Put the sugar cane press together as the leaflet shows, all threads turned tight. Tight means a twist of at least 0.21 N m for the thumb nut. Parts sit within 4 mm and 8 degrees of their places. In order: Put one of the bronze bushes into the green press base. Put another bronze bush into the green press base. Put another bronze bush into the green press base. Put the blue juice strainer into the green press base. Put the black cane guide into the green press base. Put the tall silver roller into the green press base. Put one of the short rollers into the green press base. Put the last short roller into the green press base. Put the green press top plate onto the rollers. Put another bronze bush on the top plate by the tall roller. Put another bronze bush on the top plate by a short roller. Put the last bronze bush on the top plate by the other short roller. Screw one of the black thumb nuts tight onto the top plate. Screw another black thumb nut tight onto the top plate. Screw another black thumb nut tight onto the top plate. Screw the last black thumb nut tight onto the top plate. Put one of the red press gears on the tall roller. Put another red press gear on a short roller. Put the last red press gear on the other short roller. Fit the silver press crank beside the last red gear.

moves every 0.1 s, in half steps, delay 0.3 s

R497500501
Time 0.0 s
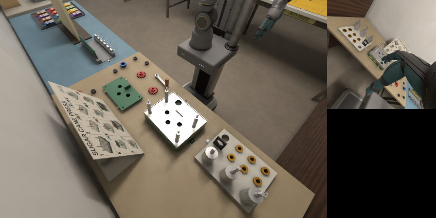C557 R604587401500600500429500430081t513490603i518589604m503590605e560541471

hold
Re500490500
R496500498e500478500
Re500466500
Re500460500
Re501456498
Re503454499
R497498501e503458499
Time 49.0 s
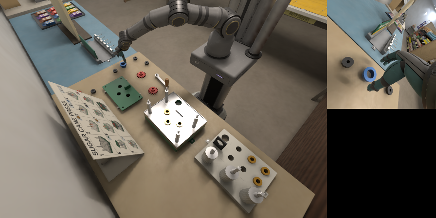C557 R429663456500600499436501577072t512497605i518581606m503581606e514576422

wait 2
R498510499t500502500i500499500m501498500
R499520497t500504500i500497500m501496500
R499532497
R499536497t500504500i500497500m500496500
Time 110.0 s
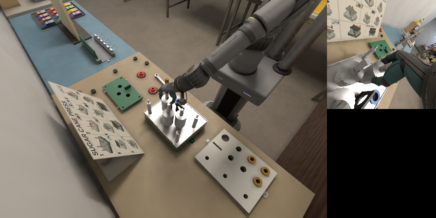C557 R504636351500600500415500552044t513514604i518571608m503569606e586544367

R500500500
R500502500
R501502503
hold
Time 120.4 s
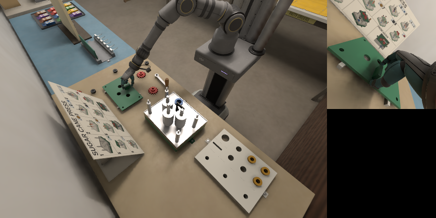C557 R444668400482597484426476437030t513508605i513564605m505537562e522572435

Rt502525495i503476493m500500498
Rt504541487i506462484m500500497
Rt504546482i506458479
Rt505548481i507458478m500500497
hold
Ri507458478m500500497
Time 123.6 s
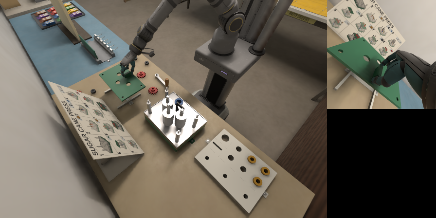C557 R453636394482597485426476437020t512514604i513561605m505534554e536549434

R618432412498502499500
R617436414498504499500
R600448429
R580460442
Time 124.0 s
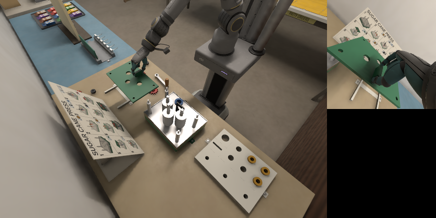C557 R471623380481597485425476438020t512514604i513561605m505534554e552537433

R564470455e553490487
R555472460e554494485
R553472461499502502500e552496484
R550472462e547498487
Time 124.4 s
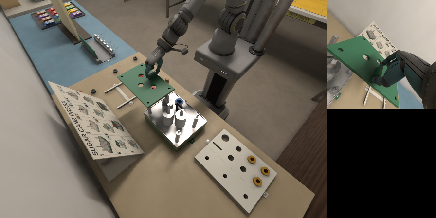C557 R488615369482597486424477439020t512514604i513561605m505534554e565532432

R547474463
R547474463
R547476465497500501500
R554476457
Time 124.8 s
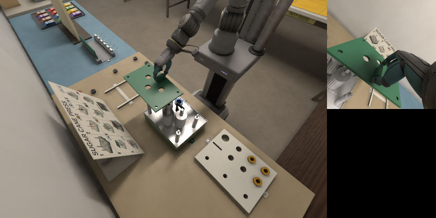C557 R496612362481597486423477440020t512514604i513561605m505534554e573531430

R573478443497502501500
R580490436499502502500
R571512443
R548532461
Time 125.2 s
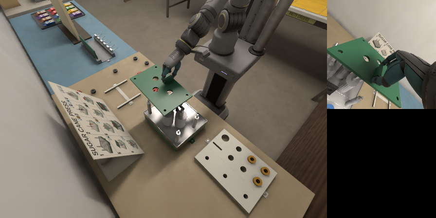C557 R505609356482597486423477441020t512514604i513561605m505534554e579530429

R524540479
R509534493
R501520498
hold
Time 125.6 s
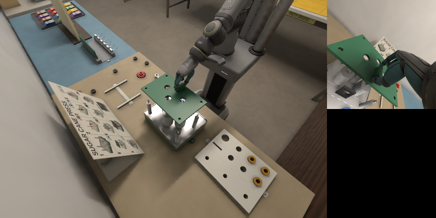C557 R517612348481597486423477441020t512514604i513561605m505534554e587532424

hold
hold
hold
R497494501497502503500
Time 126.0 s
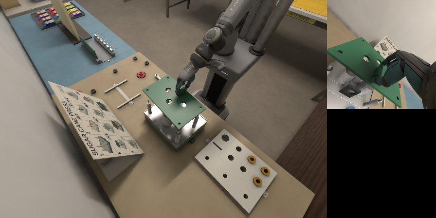C557 R517616347481597486423477441020t511514604i513561605m505534554e591534418

R497496501498500504500
R496500498500498504500
R496508498502496505500
R496516498
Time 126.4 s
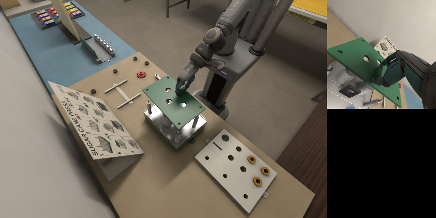C557 R517616347481597486422476442020t511514604i513561605m505534554e591534418

R498526499
R497532501
R497536503e536540448
R497534503e535542452
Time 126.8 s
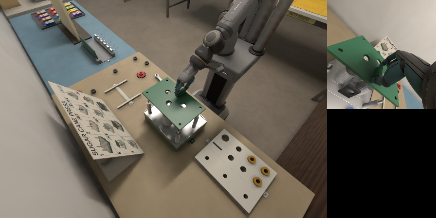C557 R517618347479597487424476440020t511514604i513561605m505534554e593536415

R499528502e529538460
R499520502e520530472
R499512502e515522480
Re510514487
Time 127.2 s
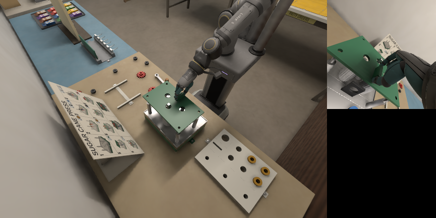C557 R517625347479597487424475440020t511514604i513561605m505534554e598542407

hold
hold
hold
hold
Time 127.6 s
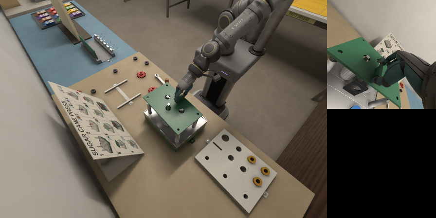C557 R517628347479597487424475440020t511514604i513561605m505534554e601545404

hold
hold
R499492502
hold
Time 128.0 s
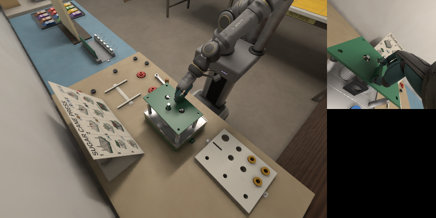C557 R517628347479597487424475440020t511514604i513561605m505534554e601545403

hold
hold
R499498502
R499502502
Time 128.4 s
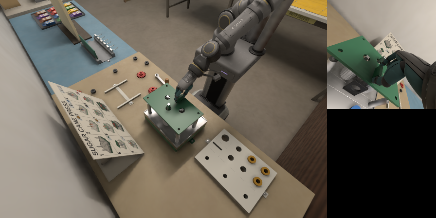C557 R517628347479597487424475440020t511514604i513561605m505534554e601545404

R499504502
R499504502
R497504501
R497504501
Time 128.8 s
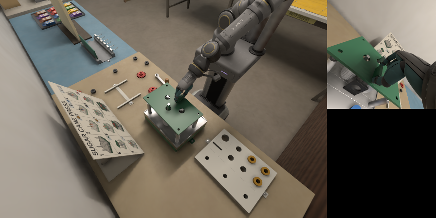C557 R517628347479597487424475440020t511514604i513561605m505534554e601546403

R497502501
hold
R499496502
hold
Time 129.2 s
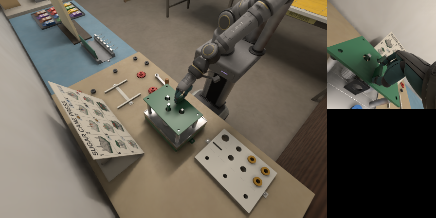C557 R517630347479597487424475440020t511514604i513561605m505534554e602547402

hold
R499500502
R499506502
R499510502
R499512502
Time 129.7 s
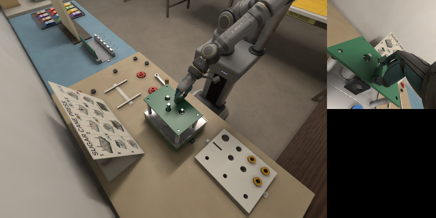C557 R517630347479597487424475440020t511514604i513561605m505534554e602548401

R499510502
R499510502
R499506502
R499504502
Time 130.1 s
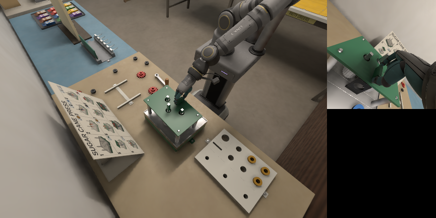C557 R517632347479597487424475440020t511514604i513561605m505534554e603550399

hold
hold
hold
R500500500500498500500t503523494i503477493
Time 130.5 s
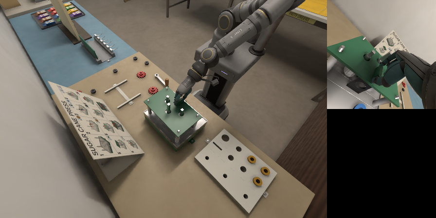C557 R517635347479597487424475440020t511514604i513561605m505534554e604552398

Rt500499500i500499500
R498498499i500501500
R498496499t500499500i500501500
Rt500499500i500501500
R497494501t500498500i500502500
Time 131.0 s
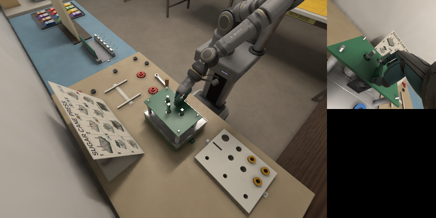C557 R517635347480597487424476439023t512513604i513563605m505534554e604552398

R499484502t501492500i500509500m500501503
R500472500t501489500i499514500m500501504
R509458495501498498500t501492500i499510500m500501505
R521450487501496498500t501497500i500504500m500501504
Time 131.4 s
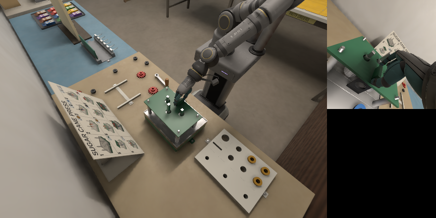C557 R517634347479597487424475439026t511510604i513565605m505534554e604551398

R545458469502488496500t500501500i500499500m500502504
R572472451504482495500
R596490435505474493500t500501500m500501502
R610498426507472492500
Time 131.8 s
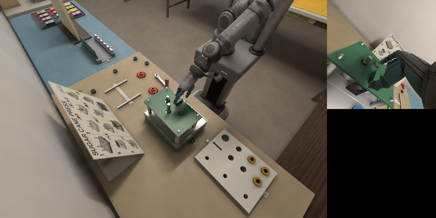C557 R519627346480597487425476438041t512502604i513576606m505535560e601545404

R617502420507470492500e454480522
R619502421507470492500
R607502427506472491500
R595502437505474493500
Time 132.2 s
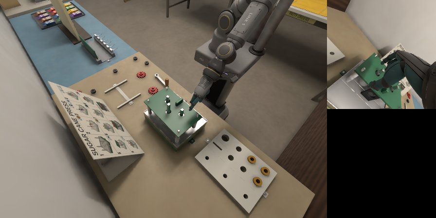C557 R535626335485598488434481428040t512503604i513575606m505536562e597539411

R569504453504480495500
R547504469503486497500
R524502484
hold
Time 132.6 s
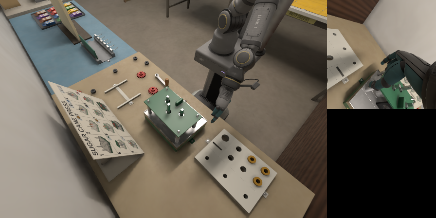C557 R553626323491599489445486418040t513503604i513575606m505536562e590537412

hold
hold
hold
hold
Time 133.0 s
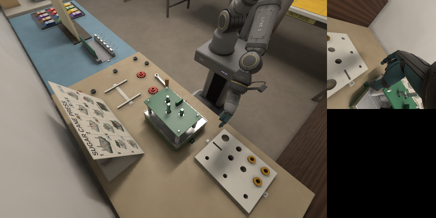C557 R558627320492599490449488415040t513503604i513575606m505536562e589538410

hold
R497500501
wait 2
R497500501i500501500m500500501
Rt500497500i501504500m500501510
Rt500492500i503509500m499512529
Rt500488499i504512499m499531539
Rt500490499i504509498m499549531
Rm500538514
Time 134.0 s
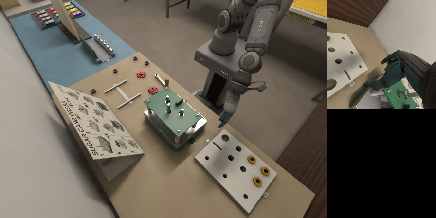C557 R557627320492599490449487415043t513502604i513578606m505536568e589538410

Rm500523502
Rm500511499
Rm500506500
hold
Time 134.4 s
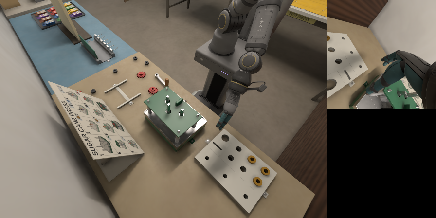C557 R557627320492599490449488415081t512490603i517586605m504582606e589538410

hold
R507504494501498498500t500508501i500498500m500496500
R521510487501494498500t500513501i500493500m500490500
R544520471503488497500t500507501i500491500m500488500
R566532456504482495500t500505500m500490500
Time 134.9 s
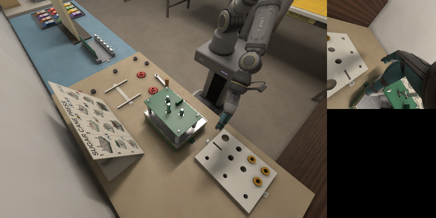C557 R557627320492599490449487415081t512490603i517585605m504590605e589538410

R590544439506476496500t500504500i500500499m500495500
R605554428507474494500i500501500m500499500
R615560424509470495500t501519500i500490500m500494500
R616566422509470495500t500504500i500498500m500498500
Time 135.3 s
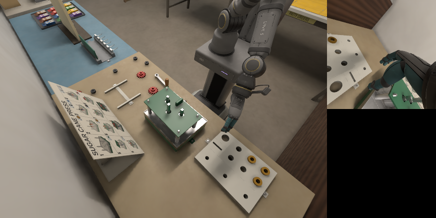C557 R564630316494599491453489412064t513500605i517576606m504578605e589540407

R611574424509470495500t501517498i500489499m500493499
R601582431507474494500t500492500i500504500m500502500
R578592447506480496500t500491500i500505500
R551594465503486497500
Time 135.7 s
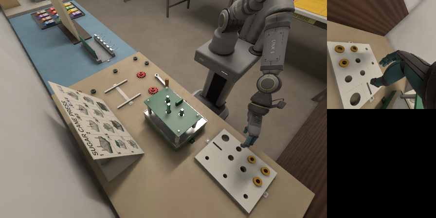C557 R582639304497600496468495405047t513512605i517571606m504573605e589549397

R526582483
R512560492
R503534499
hold
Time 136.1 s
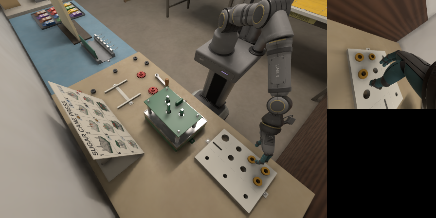C557 R597654295500600500480500402056t513506605i517574606m504574605e590564386

hold
hold
R499510502t500502500i500499500m500497500
R499520502t500504500i500497500m500495500
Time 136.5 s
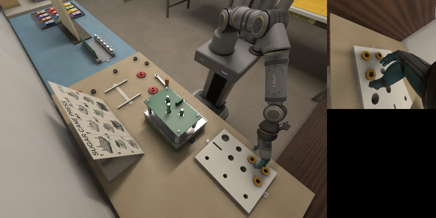C557 R598662294500600500481500402058t513504605i517575606m504575605e592569383

R500532500t500504500m500495500
R498536499t500504500i500497500m500495500
R498534499t500504500i500497500m500495500
R499530502t500504500i500497500m500495500
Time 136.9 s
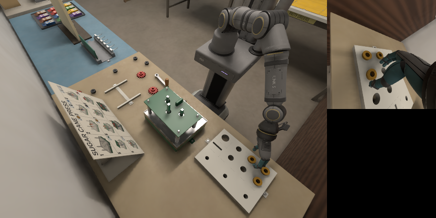C557 R598663294500600500482500402055t513505605i517574606m504572605e592570383

R499520502t500504500i500496500m500495500
Rt500504500m500495500
Rt500504500i500496500m500495500
Ri500495500m500495500
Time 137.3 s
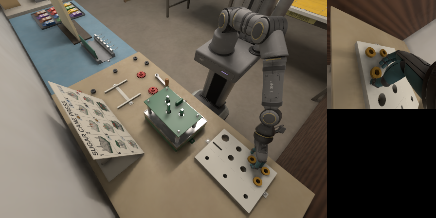C557 R598669294500600500481500402046t513510605i517570606m504566605e594574382

Rt500505500m500495500
Ri501495500m500495500
Rt500505500i501494500m500495500
R497502501t500505500i500493500m500497500
